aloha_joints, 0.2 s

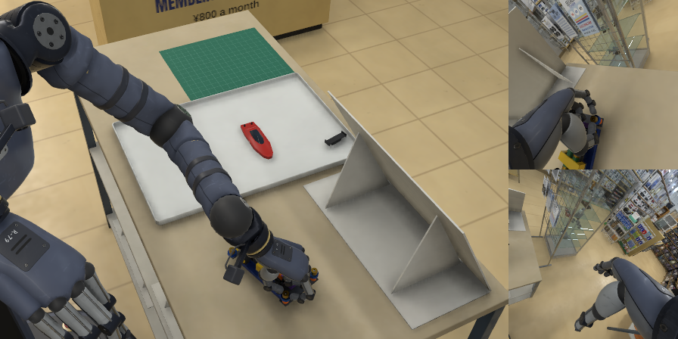R joints 112 52 -75 118 84 -97 65, 472 -189 468, 0 0 -100, 100 0 0, 96, tips 15 -12 123, 21 106 124, 4 106 125, -13 107 122, -28 104 102. L joints 29 29 -43 97 9 -80 60, 572 194 43, 0 0 -100, -95 -31 0, 5, tips 13 -33 106, 24 -60 107, 7 -45 70, -10 -42 63, -21 -40 56. Torso joints 735. Base. Camera 789 -417 1010, -30 65 -70, 91 42 0
[0.513, 0.498, -0.756, 1.686, 0.152, -1.398, 1.043, 0.05, 0.013, -0.033, 0.106, 0.024, -0.060, 0.107, 0.007, -0.045, 0.070, -0.010, -0.042, 0.063, -0.021, -0.040, 0.056, 1.960, 0.908, -1.306, 2.061, 1.460, -1.699, 1.126, 1.00, 0.015, -0.012, 0.123, 0.021, 0.106, 0.124, 0.004, 0.106, 0.125, -0.013, 0.107, 0.122, -0.028, 0.104, 0.102, 0.735, 0.000, 0.000, 0.000]

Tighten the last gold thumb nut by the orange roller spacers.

[0.513, 0.498, -0.755, 1.686, 0.152, -1.398, 1.043, 0.06, 0.020, -0.032, 0.106, 0.018, -0.060, 0.107, 0.007, -0.045, 0.069, -0.010, -0.042, 0.062, -0.022, -0.040, 0.056, 1.960, 0.908, -1.306, 2.061, 1.460, -1.698, 1.126, 1.00, 0.015, -0.012, 0.123, 0.021, 0.106, 0.124, 0.004, 0.106, 0.125, -0.013, 0.107, 0.122, -0.028, 0.104, 0.102, 0.735, 0.000, 0.000, 0.000]
